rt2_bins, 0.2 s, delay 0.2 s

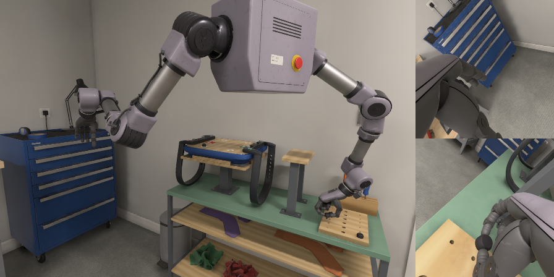R -38 -433 751, 1 3 -100, 88 47 2, 10, tips 15 27 108, 22 61 109, 5 44 68, -12 41 61, -27 39 55. L 592 423 1066, 0 0 -100, -100 0 0, 96, tips 15 12 123, 26 -105 124, 5 -106 125, -16 -106 122, -40 -102 103. Base. Camera -519 555 1263, 81 -55 -17, -56 -83 2

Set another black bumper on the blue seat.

0 138 165 130 137 122 131 255 128 128 128 128 128 128 128 128 128 128 128 128 128 128 128 128 128 128 128 128 128 0 128 128 128 128 128 128 128 128 128 128 128 128 128 128 128 128 128 128
